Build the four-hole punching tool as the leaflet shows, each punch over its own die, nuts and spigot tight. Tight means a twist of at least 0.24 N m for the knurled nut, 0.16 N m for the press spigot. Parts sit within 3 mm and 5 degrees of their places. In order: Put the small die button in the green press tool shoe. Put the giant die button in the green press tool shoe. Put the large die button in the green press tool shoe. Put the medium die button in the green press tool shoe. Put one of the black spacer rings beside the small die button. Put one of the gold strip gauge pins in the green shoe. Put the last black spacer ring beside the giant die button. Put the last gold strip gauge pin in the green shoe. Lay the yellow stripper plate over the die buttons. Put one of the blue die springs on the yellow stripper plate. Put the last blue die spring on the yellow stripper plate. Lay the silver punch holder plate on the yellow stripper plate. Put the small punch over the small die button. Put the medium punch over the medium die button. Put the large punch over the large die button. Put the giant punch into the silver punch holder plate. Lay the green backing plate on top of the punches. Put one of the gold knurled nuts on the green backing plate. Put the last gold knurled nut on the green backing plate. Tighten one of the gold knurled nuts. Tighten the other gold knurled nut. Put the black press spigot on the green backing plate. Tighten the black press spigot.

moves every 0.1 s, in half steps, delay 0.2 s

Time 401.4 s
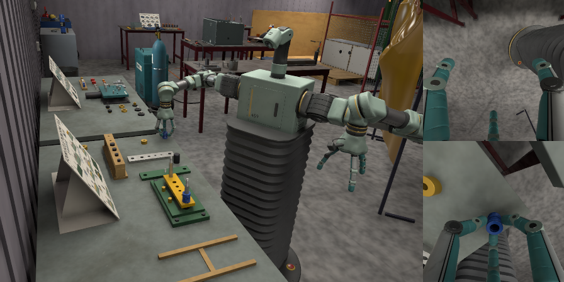C524 R450679664500600500574500567028t500480647i520512646m481511647e500613713 L621630488500600500418500558142t500582647i571459647m429459647e686592503

Rt500504498i495497498m505497498
Rt500508496i490494495m509494495
Ri488493495
hold
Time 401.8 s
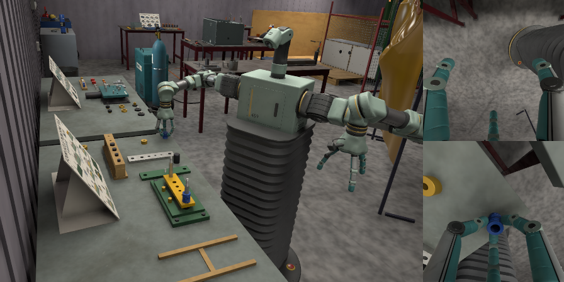C524 R450679664500600500574500567025t500481647i520512647m484509647e500613713 L621630488500600500418500558142t500582647i571459647m429459647e686592503

Ri490494496m508497496
R502490501
R503476500m509497496
R504454488
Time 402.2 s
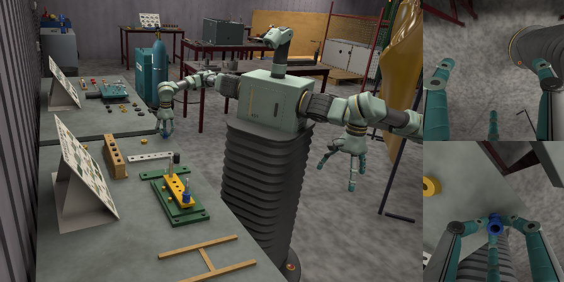C524 R450679664500600500574500567023t500482646i519511646m483509646e500613713 L620630488500600500418500558142t500582647i571459647m429459647e686592503

R506434469
R507428440e455482483
R512438411
R515450391
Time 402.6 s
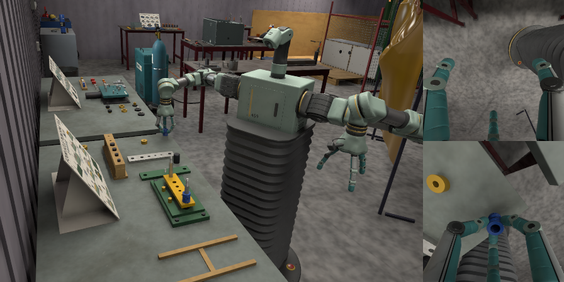C524 R450671661500600500574500567023t500482646i519512646m484509646e496609713 L621630488500600500418500558142t500582647i571459647m429459647e686592503

R520458384
R522462384
R524464385500502500500i490493495m509497496e395490426
R524466385e396488419
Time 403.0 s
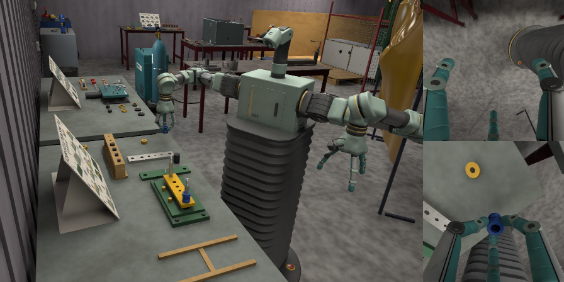C524 R453662642500600500574500567023t500482646i519512646m484509646e480607704 L620630488500600500418500558142t500582647i571459647m429459647e686592503

R524466385
R524464382498502499500
R524462382
R525460381t500508496i488492494m511496495
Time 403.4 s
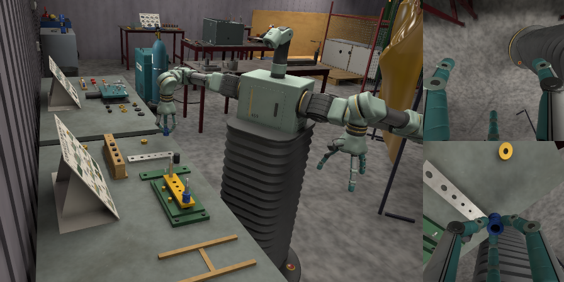C524 R457656621500600501575500566023t500482646i519511646m484509646e461603688 L620630488500600500418500558142t500582647i571459647m429459647e686592503

R526462376t500509496i487491493m512495494
R527464375497502500500t500508497i488491494m511496495
R527466378t500507497i489492495m509497496
R526466379t500508496i488492494m510496495
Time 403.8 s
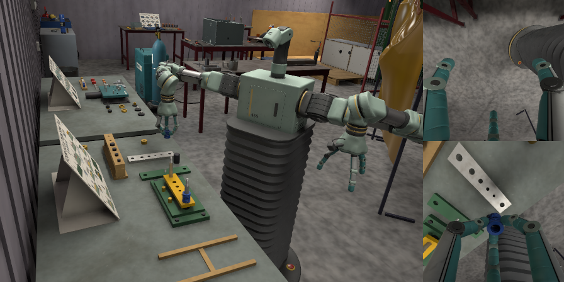C524 R461650599500600501575500566023t500482646i519511646m484509646e447593664 L620630488500600500418500558142t500582647i571459647m429459647e686592504

R524468378500502500500i487492494m511496495
R524468378e482456361
R526464376
R526462379i487491493
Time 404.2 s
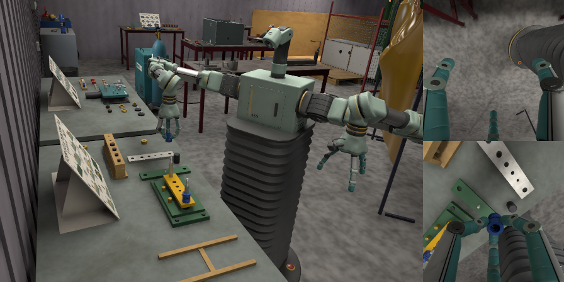C524 R465644577500600501576500565023t500482646i519511646m484509646e441585639 L621630488500600500418500558142t500582647i571459647m429459647e686592504

R526458379
R524464385
R522472391
R516488412
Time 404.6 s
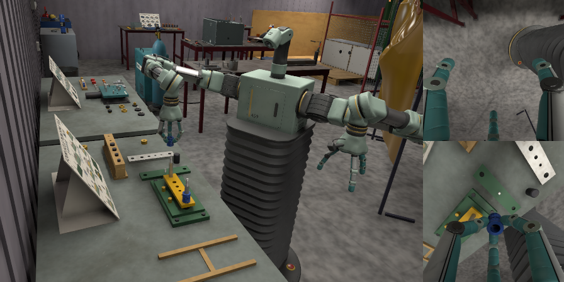C524 R469638555500600501577500564023t500482646i519511646m484509646e442578616 L621630488500600500418500558142t500582647i571459647m429459647e686592504

R509508444
R502516474
R499514494
hold
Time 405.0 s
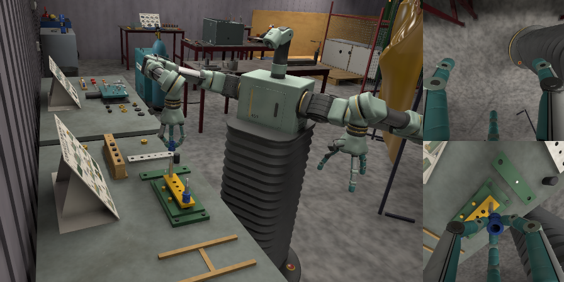C524 R472637540500600501576500564023t500482646i519511646m484509646e445578604 L621630488500600500418500558142t500582647i571459647m429459647e686592504

hold
R500498503498502499500
hold
Rt501509496i486491493
